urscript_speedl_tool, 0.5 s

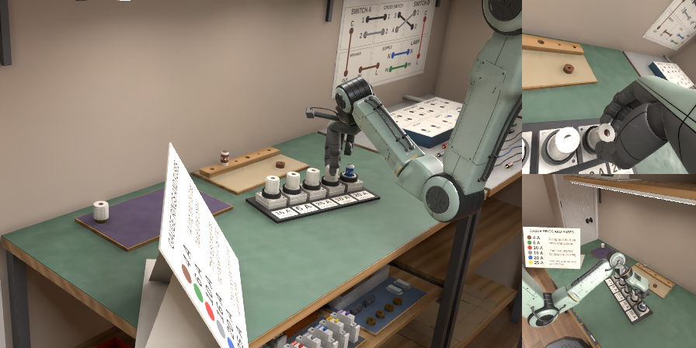R 242 640 1640, 0 100 0, 8 0 100, 26, tips 19 33 148, 31 78 150, 8 78 150, -13 48 78. Base. Camera 723, 3 38 92, 100 -8 0

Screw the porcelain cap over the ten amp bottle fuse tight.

speedl(in_tool([-0.001, 0.001, 0.002, 0.01, -0.01, 1.04]), a=5)
rq_move(239)
set_thumb([0.005, 0.017, -0.007])
set_index([-0.002, -0.008, -0.003])
set_middle([-0.001, -0.012, -0.004])
set_ring([0.000, 0.000, -0.007])
set_base([0.000, 0.000, 0.000])
